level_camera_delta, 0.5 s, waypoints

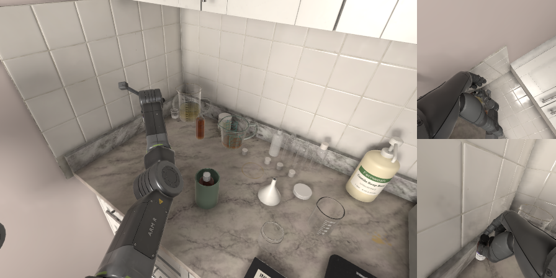R -252 480 807, -43 84 33, 22 -26 94, 10, tips 15 29 124, 15 62 125, 7 44 63, -10 41 56, -22 41 51. L -452 217 377, 89 -7 45, 45 -3 -89, 96, tips 15 12 123, 21 -106 124, 4 -106 125, -13 -107 122, -28 -104 102. Camera 1516, 2 62 78, 100 -3 0

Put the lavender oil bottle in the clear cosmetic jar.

R527399435500514500490t501512496i502489496m500501499r499502499l500501499 L500500500500500500500
